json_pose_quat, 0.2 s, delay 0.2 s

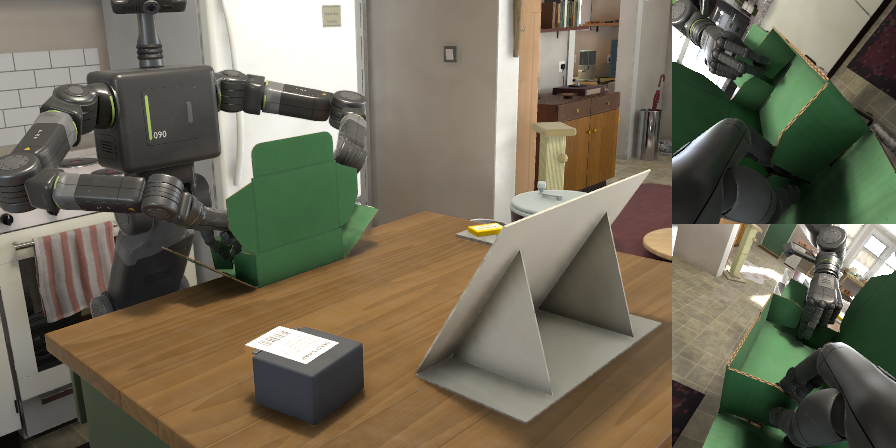R 442 -117 54, -12 25 -96, 6 97 25, 0, tips 16 42 124, 25 53 126, 4 54 125, -10 41 58, -21 41 52. L 483 123 30, 31 -15 -94, 5 99 -14, 0, tips 16 -40 123, 24 -51 126, 9 -51 125, -10 -43 56, -22 -42 51. Base. Camera 1648 -891 521, -71 64 -28, 68 73 -4
{"right": {"position": [0.442, -0.117, 0.054], "rotation": [0.065, -0.023, -0.990, -0.126], "gripper": 0.000, "thumb": [0.016, 0.042, 0.124], "index": [0.025, 0.053, 0.126], "middle": [0.004, 0.054, 0.125], "ring": [-0.010, 0.041, 0.058], "little": [-0.021, 0.041, 0.052]}, "left": {"position": [0.483, 0.123, 0.030], "rotation": [0.160, 0.012, 0.984, -0.075], "gripper": 0.000, "thumb": [0.016, -0.040, 0.123], "index": [0.024, -0.051, 0.126], "middle": [0.009, -0.051, 0.125], "ring": [-0.010, -0.043, 0.056], "little": [-0.022, -0.042, 0.051]}, "base": [0.000, 0.000, 0.000]}

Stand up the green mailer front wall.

{"right": {"position": [0.448, -0.117, 0.036], "rotation": [0.092, -0.018, -0.988, -0.125], "thumb": [0.019, 0.076, 0.105], "index": [0.019, 0.032, 0.116], "middle": [0.005, 0.038, 0.116], "ring": [-0.010, 0.043, 0.056], "little": [-0.022, 0.042, 0.051]}, "left": {"position": [0.484, 0.124, 0.024], "rotation": [0.155, 0.013, 0.985, -0.073], "thumb": [0.024, -0.072, 0.106], "index": [0.015, -0.023, 0.110], "middle": [0.005, -0.039, 0.118]}, "base": [0.000, 0.000, 0.001]}
